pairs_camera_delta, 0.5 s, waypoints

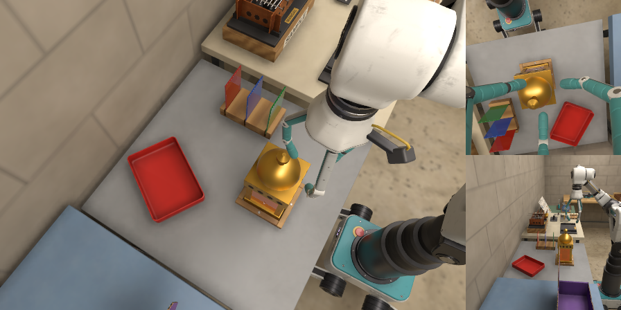R 134 20 548, 0 40 92, -95 29 -13, 58, tips 0 -36 200, 30 17 200, -30 17 200. Base. Camera 872, 0 -40 -92

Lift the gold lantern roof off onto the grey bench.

position x=-20 y=-24 z=+52 rotation rx=+0.1 ry=+14.0 rz=+32.0 thumb thumb_x=+0 thumb_y=+1 thumb_z=+0 index index_x=+0 index_y=+0 index_z=+0 middle middle_x=+0 middle_y=+0 middle_z=+0
